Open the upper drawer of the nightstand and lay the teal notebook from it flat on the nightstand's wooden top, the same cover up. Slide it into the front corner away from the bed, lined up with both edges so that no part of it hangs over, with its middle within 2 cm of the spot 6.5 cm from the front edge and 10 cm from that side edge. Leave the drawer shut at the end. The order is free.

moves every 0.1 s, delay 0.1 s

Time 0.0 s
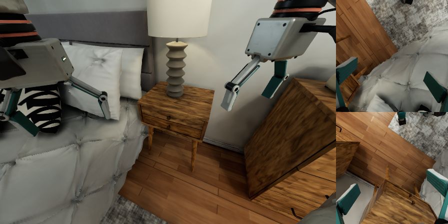C539 R559545315501600500407501462144e635514305 L446552302500600500407500463144e385499245

hold
R500505501499500500500 L500505501e501499500
R499514502e499512505 L499516502499500499500e500502501
R499525503498500499500e498522509 L499528502498500499500e498507502
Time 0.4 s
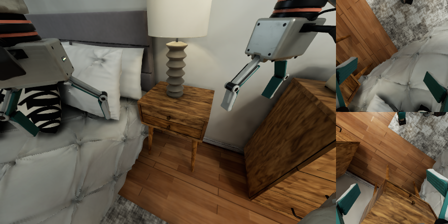C539 R559545315501600500407500462144e635515305 L446552302500600500407500463144e385499244

R499533503498500499500e498532513 L499536502e496514505
R499532502e498534513 L499533501e495518506
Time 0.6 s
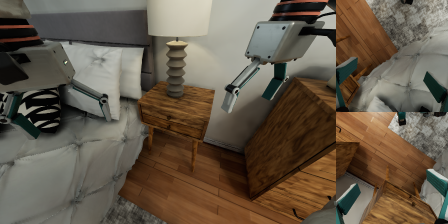C539 R560546313501600499407500462144e636516305 L447554299501600499407500463144e385498243

R500529499e497537514 L500528500500500500500e491528510
R500525497e497536514 L501522498e489536513
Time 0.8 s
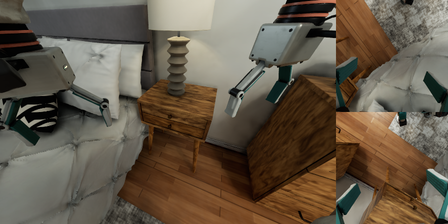C539 R561546310502600498407501462144e637515302 L448554297501600498407500463144e386495240

R499525499e495537515 L501519498501500500500e488542516
R499522501499500500500e495531514 L500512499502500501500e491536513
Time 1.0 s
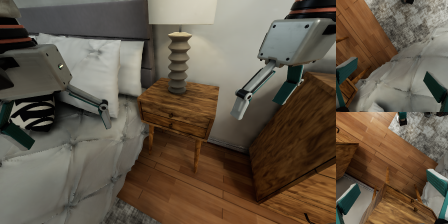C539 R563544305501600498407500462144e638516302 L450552292501600498407500463144e385497239

L501502498e495521508
L501497498
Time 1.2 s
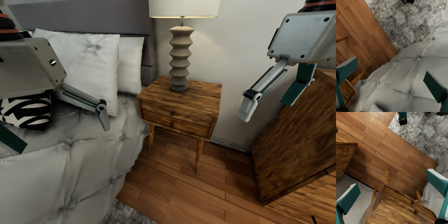C539 R564542302501600497407500462144e639515300 L451548288501600499407500463144e385496237

hold
hold
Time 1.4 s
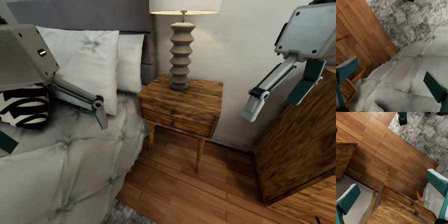C539 R564541302501600498407500462144e639514300 L451546288500600501407500463144e385495237

hold
hold
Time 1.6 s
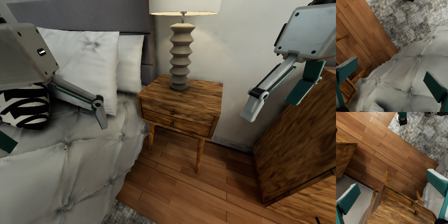C539 R564542302501600497407500462144e639514300 L451546288500600500407500463144e385495237

R495503505501502499460 L493500497e493508498
R490507513501505499460 L484501494e486516496
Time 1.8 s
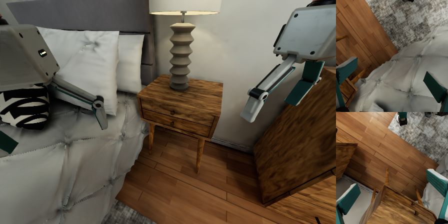C539 R564542302501600497407500462144e639514300 L451546288500600500407500463144e385495237

R480514524502508499460 L470501488e475525489
R472519534504511500460 L459501484e469524479
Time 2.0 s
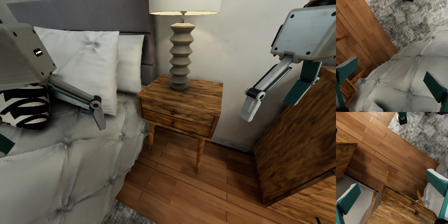C539 R563542303502600498407501464137e638514301 L450546287500600500407500463144e384497237

R466523542505514500460 L453500481e469515469
R461527548506516500460 L452501481e471503459
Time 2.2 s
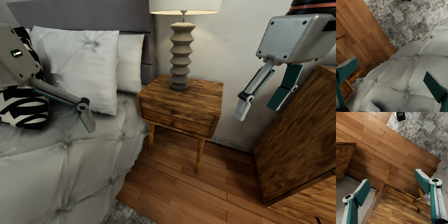C539 R559545308502600499405502469104e635515304 L444546285500600500407500463144e379501234

R459529551506517500467 L460501484e478497462
R458529552507518501500 L470500487e486494470
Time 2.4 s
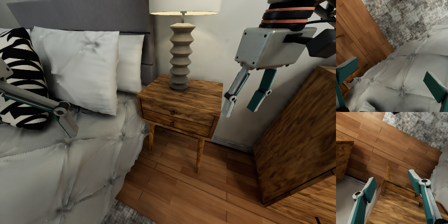C539 R552550317503600502402503480057e627517310 L434546281500600500407500463144e372502225

R458529552507518501500 L482500492
R457530553507518501500
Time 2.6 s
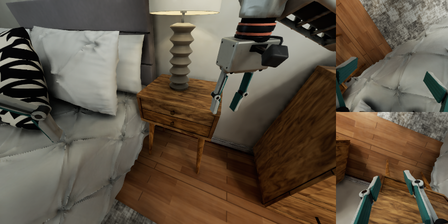C539 R545555325503600505401503490056e621519314 L429546279500600500407500463144e370502221

R457530553507517501500
R457529553507517502500
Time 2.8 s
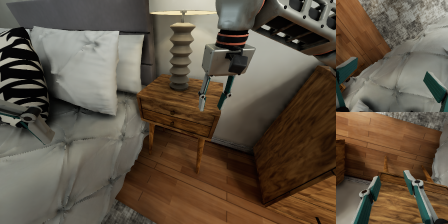C539 R539559334504600508400504500056e614520318 L428546278500600500407500463144e370501221

R458529552508517502500
R457530553508517503500 L500500500
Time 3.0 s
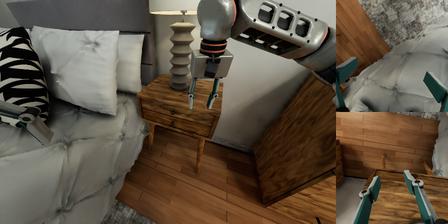C539 R532564342504599511400503509056e608522321 L428546278500600500407500463144e370501221

R457530553508517503500e455522515
R458530553507517503500
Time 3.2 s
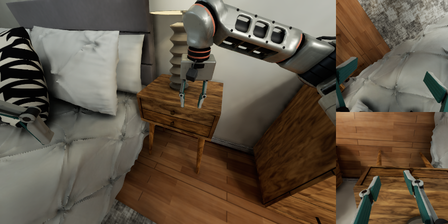C539 R525569350504599515402502518056e601525323 L428546278500600500407500463144e370501221

R460533551507517503500
R465539548507515503500
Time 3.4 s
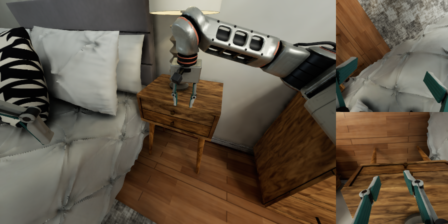C539 R519573359505598517404500528056e593529326 L428546279500600500407500463144e370501221

R475545539506511503500e474522505
R486548529
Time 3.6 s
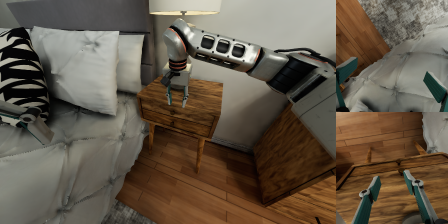C539 R513580367505598520407497536056e587533327 L428546279500600500407500463144e370501221

R495542519
R499532512
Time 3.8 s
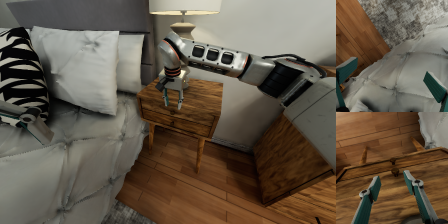C539 R511587371505598522408496539056e586536327 L428546278500600500407500463144e370501221

R501520506
hold
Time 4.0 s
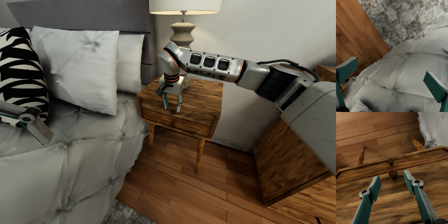C539 R511591372505597522408496539056e586537327 L428546278500600500407500463144e370501221

hold
R500501500
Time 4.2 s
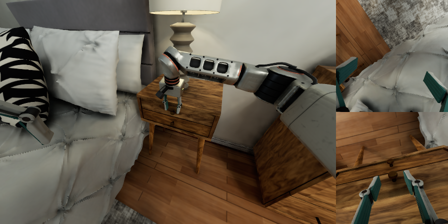C539 R511594373504597523408495539056e586539327 L428546278500600500407500463144e370501221

hold
hold
R501507503
